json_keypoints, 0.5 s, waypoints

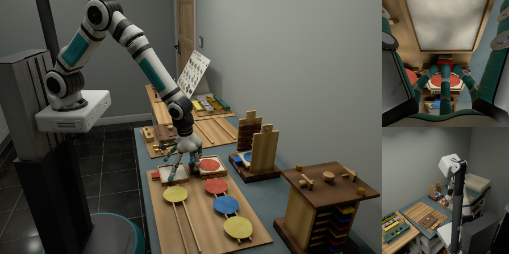R 588 -163 46, 16 5 -99, 60 79 13, 86, tips 0 -125 123, 112 -36 129, 15 16 146, 4 -6 133, -20 -9 147. Base. Camera 619 -1053 647, -4 90 -44, 100 4 -1
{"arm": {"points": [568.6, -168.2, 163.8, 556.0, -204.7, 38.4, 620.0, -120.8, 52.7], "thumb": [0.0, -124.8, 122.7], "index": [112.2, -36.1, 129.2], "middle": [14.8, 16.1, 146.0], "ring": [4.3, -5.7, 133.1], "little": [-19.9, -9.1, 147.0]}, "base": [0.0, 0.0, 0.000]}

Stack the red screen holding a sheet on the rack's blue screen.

{"arm": {"points": [564.1, -169.9, 182.7, 559.5, -199.0, 57.7, 614.1, -127.1, 72.4], "thumb": [0.0, -124.8, 122.6], "index": [112.0, -36.0, 129.5], "middle": [4.5, 6.7, 139.3], "ring": [3.4, -4.8, 133.9], "little": [-7.8, -1.1, 140.7]}, "base": [0.0, -0.1, 0.000]}
